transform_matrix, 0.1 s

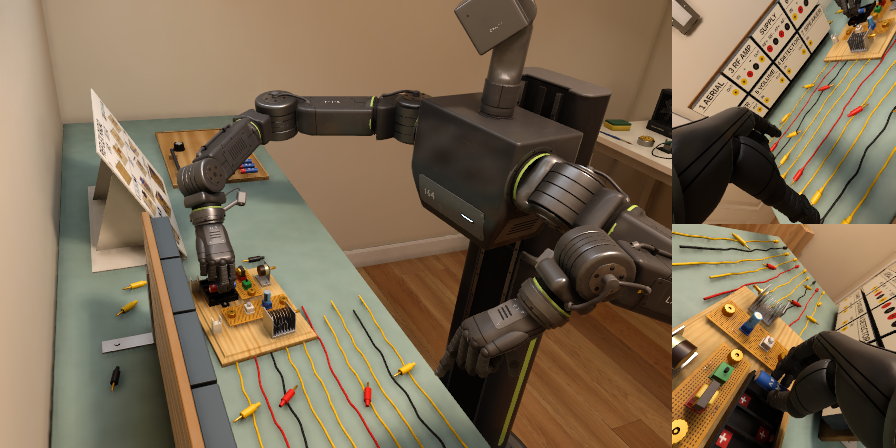R 552 -121 55, 3 0 -100, 6 100 1, 9, tips 13 28 104, 20 50 105, 6 50 104, -9 36 47, -18 35 43. L 379 361 181, 0 0 -100, -91 42 0, 60, tips 13 11 103, 13 -88 104, 5 -36 62, -9 -33 56, -18 -33 51. Base. Camera 838 717 679, -47 -74 -48, -86 50 8
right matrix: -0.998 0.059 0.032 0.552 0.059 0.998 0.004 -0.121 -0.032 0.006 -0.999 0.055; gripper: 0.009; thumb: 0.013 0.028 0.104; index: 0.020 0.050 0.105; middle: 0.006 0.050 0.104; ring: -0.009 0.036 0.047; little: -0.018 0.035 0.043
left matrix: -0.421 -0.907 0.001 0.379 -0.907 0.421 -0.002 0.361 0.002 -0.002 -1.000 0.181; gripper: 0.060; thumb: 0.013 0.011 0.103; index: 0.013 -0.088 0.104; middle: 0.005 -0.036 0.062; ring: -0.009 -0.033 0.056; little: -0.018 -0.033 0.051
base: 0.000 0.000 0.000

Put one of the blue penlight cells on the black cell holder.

right matrix: -0.997 0.064 0.035 0.552 0.064 0.998 -0.003 -0.121 -0.035 0.000 -0.999 0.052; gripper: 0.000; thumb: 0.014 0.039 0.101; index: 0.020 0.046 0.104; middle: 0.005 0.045 0.102
left matrix: -0.421 -0.907 0.001 0.379 -0.907 0.421 -0.002 0.361 0.001 -0.002 -1.000 0.181; thumb: 0.013 0.010 0.103; index: 0.013 -0.089 0.104; middle: 0.005 -0.036 0.063; ring: -0.008 -0.033 0.056; little: -0.018 -0.033 0.050
